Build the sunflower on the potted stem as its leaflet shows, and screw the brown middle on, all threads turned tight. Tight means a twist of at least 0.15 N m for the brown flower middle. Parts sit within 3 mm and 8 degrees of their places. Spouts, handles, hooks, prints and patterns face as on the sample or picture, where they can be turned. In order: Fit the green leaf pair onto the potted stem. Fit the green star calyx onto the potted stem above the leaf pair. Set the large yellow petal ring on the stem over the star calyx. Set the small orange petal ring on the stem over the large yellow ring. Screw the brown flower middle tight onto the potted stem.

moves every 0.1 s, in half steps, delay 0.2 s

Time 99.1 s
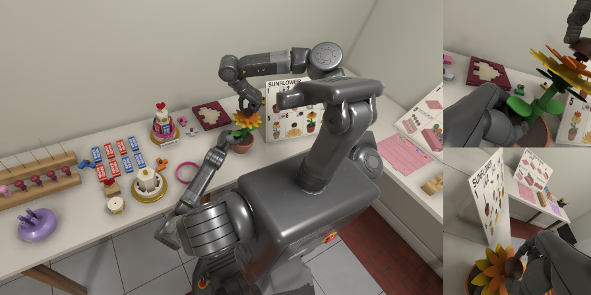C550 R543662436500600500598500481023t514521624i515572625m507545563r490543556l478541551e586594414 L538703433580543543546503411002t519466623i518441624m506456572r490460564l479461558e476700319

R499502497500612500500 Lr500500499l500500499
R499502497500612500500 Lm500500499
R499502497501612503500
R498502496501614503500 Li497496501
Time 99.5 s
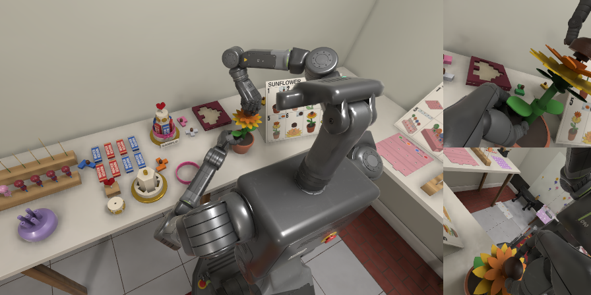C550 R543662436501600500549500413023t515521624i515572625m507545563r490543556l478541551e589598417 L538703433580543543546503411002t520466624i518441624m507456572r490460564l478461558e476700319

R498500496500616500500 Lm500500501r500500501l501500501
R498502496500614500500
R498502496500614500500e607506500
R498500496502614501500
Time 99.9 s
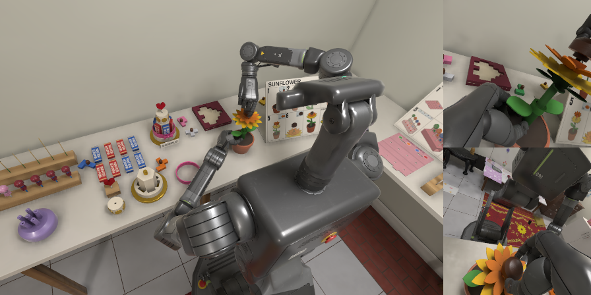C550 R543662436501600500483500402023t515521624i515572625m507545563r490543556l478541551e604598419 L538703433580543543546503411002t520466624i518440624m507456572r490460564l479461558e476700319

R499500497500614500500e612506484
R498502499500614500500e610508478
R497502498501610503500t503512498m500500499l500500499e596504474
R497500498501592503500e570502476
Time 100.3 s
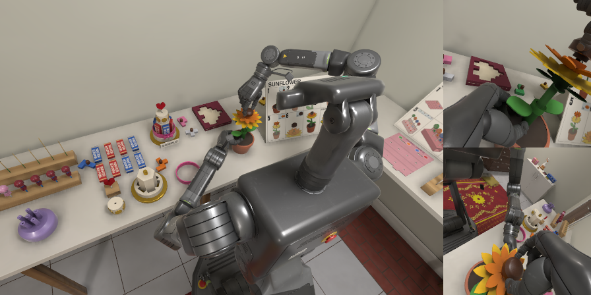C550 R543662436501600500418501442023t514521624i515572625m507545563r490543556l478541551e625596415 L538703433580543543546503411002t520466624i518440624m507456573r490460565l479461558e476700319

R497500498502570501500
R497500498500540500500
hold
hold
